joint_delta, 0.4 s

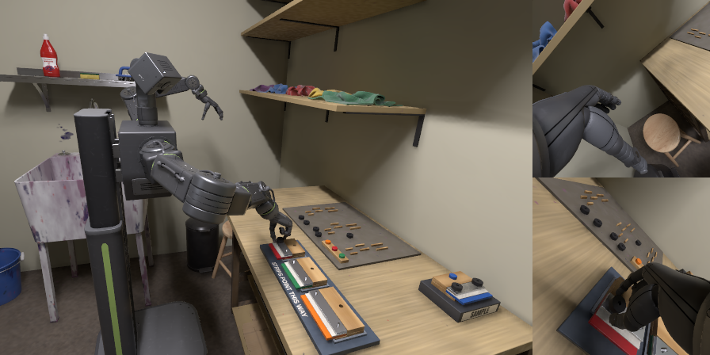R joints 99 80 -120 130 41 -55 70, 440 -298 57, 0 0 -100, 100 -2 0, 16, tips 8 20 104, 16 59 105, 5 37 59, -8 35 53, -18 33 48. L joints 39 119 -16 109 115 -69 10, 378 448 373, 0 0 -100, -100 0 0, 81, tips 13 10 103, 18 -89 104, 3 -90 105, -11 -90 102, -24 -88 86. Torso joints 668. Base. Camera 27 -1065 559, 39 87 -31, 92 -39 6

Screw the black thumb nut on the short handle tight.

R500500500500500500500484t496516499i506485498m500500500l500500500 B500500500
